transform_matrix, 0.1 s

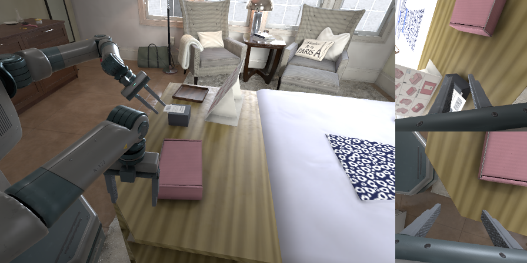R 588 -166 112, -7 1 -100, 100 -3 -7, 101. L 600 314 135, 67 2 -74, -66 -44 -61, 36. Base. Camera 738 -561 641, 4 81 -59, 100 -2 4
right matrix: 0.027 0.997 -0.073 0.588 1.000 -0.026 0.008 -0.166 0.006 -0.073 -0.997 0.112; gripper: 0.101
left matrix: 0.336 -0.664 0.668 0.600 -0.899 -0.438 0.017 0.314 0.281 -0.606 -0.744 0.135; gripper: 0.036
base: 0.000 0.000 0.000

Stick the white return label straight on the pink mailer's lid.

right matrix: 0.027 0.997 -0.073 0.588 1.000 -0.026 0.007 -0.166 0.005 -0.073 -0.997 0.113
left matrix: 0.202 -0.629 0.751 0.584 -0.954 -0.300 0.005 0.360 0.222 -0.717 -0.661 0.137; gripper: 0.039
